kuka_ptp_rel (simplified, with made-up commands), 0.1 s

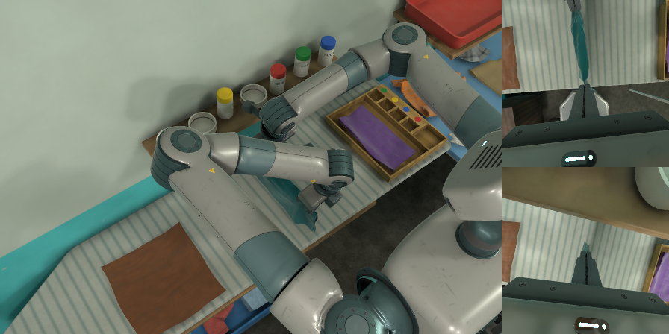R joints 91 15 -101 102 75 -81 85, 605 -2 174, 22 -5 -97, 7 -99 7, 2. L joints 97 11 -109 132 -109 77 -50, 413 -12 174, 21 -5 -98, 7 -100 6, 2. Torso joints 758. Base. Camera -20 516 1312, 45 -34 -82, -58 -81 2

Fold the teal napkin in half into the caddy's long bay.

R: PTP_REL {A1 0.65, A2 1.27, A3 -0.15, A4 1.07, A5 0.38, A6 0.12, A7 -0.29}
R: GRIP(1.2)
L: PTP_REL {A1 0.14, A2 -1.55, A3 0.74, A4 -1.12, A5 0.57, A6 0.49, A7 1.30}
L: GRIP(0.9)
SET_torso({t1 -3.7})
